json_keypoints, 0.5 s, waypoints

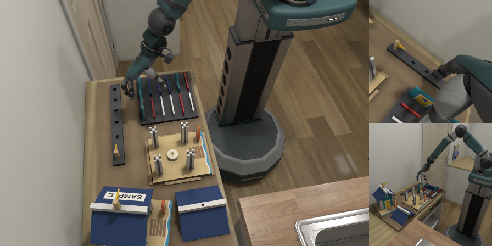R 251 -544 1025, 15 20 -97, 1 -98 -20, 96, tips 15 -12 123, 21 101 126, 4 106 125. Base. Camera 866 -542 1741, -54 11 -83, 19 98 1
{"arm": {"points": [232.5, -568.4, 1140.8, 249.7, -487.3, 1036.5, 251.4, -600.9, 1012.9], "thumb": [15.0, -12.3, 122.8], "index": [20.6, 101.3, 125.6], "middle": [3.9, 106.4, 125.0]}, "base": [0.0, 0.0, 0.000]}

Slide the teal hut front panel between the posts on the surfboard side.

{"arm": {"points": [215.2, -573.1, 1129.6, 235.2, -515.2, 1017.5, 235.4, -601.9, 1006.8], "thumb": [15.1, 8.6, 123.8], "index": [21.2, 87.0, 125.2], "middle": [3.9, 87.7, 124.8]}, "base": [0.0, 0.0, 0.001]}
